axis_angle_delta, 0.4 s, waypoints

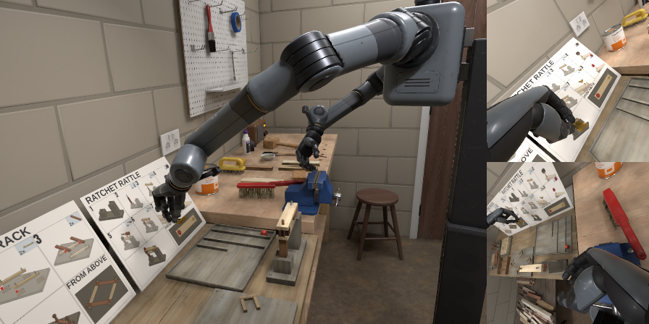R 366 31 209, -60 74 -29, 64 23 -73, 23, tips 17 27 123, 25 67 125, 6 67 124, -14 67 121. L 591 500 144, 12 -5 -99, -96 23 -13, 0, tips 16 -41 123, 24 -54 124, 6 -51 123, -14 -43 56. Base. Camera -35 1103 538, 52 -81 -28, -85 -53 -5

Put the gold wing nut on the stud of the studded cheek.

right position: 0.0 0.0 0.0; gripper: 2.4; thumb: 0.0 0.1 0.0; index: 0.0 0.0 0.0; middle: 0.0 0.0 0.0; ring: 0.0 0.1 0.0
left position: -4.3 -4.8 1.3; rotation: 0.00 0.01 -1.00 27.6; gripper: 0.0; thumb: 0.2 -0.8 -0.3; index: -0.1 0.7 -0.3; middle: 0.0 0.0 -0.1; ring: 0.0 0.0 0.0
base: 0.0 0.0 0.0
